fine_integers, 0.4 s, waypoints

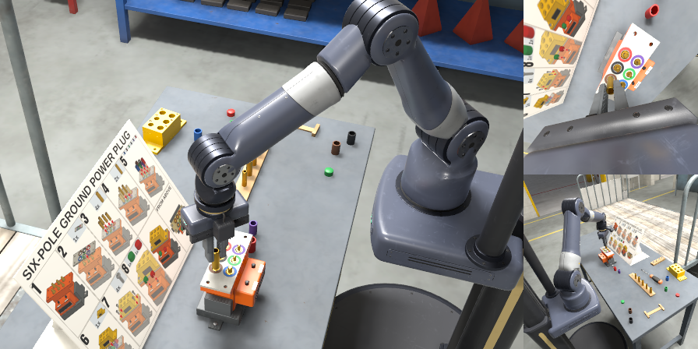R 440 362 981, 0 0 -100, -71 -70 0, 14. Base. Camera 187 1100 1893, 17 -72 -68, -96 -27 4
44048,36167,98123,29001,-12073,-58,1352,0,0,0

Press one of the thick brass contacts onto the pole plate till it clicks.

44041,36185,97837,28990,-12064,-53,2850,-13,-6,0
